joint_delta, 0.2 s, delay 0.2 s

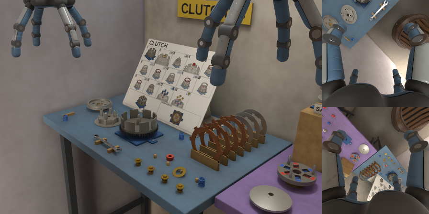R joints 53 80 -86 116 83 -97 -28, 609 -225 1184, 0 0 -100, 0 100 0, 195, tips 0 -110 179, 109 0 179, 0 109 179, -109 0 179. L joints 70 57 -77 119 65 -115 130, 567 369 1136, 0 0 -100, 0 -100 0, 195, tips 0 110 179, 110 0 179, 0 -110 179, -110 0 179. Torso joints 515. Base. Camera 119 -470 1307, 68 64 -36, 69 -72 1

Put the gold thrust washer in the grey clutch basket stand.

R498500499495500500497500 L498501500496500501499500 B553468537
